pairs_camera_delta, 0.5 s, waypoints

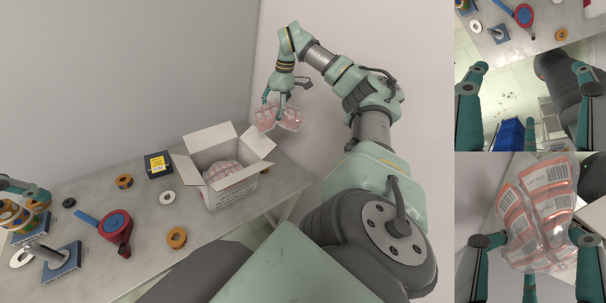R 189 -164 679, -1 72 70, -83 39 -41, 57, tips 0 -34 147, 43 25 147, -24 12 147. L -357 106 234, -1 72 70, 75 -46 48, 142, tips 0 82 147, 71 -41 147, -71 -41 147. Base. Head -41 43. Camera 1481, 0 -73 -69

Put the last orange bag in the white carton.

R: position x=-176 y=+85 z=-39 rotation rx=-0.4 ry=-16.0 rz=-15.7 grip=-15 thumb thumb_x=+0 thumb_y=+2 thumb_z=+0 index index_x=-5 index_y=-4 index_z=-1 middle middle_x=+2 middle_y=+0 middle_z=+0 | L: position x=+0 y=+0 z=+0 | base forward=+0 left=+0 turn_left=+0.0
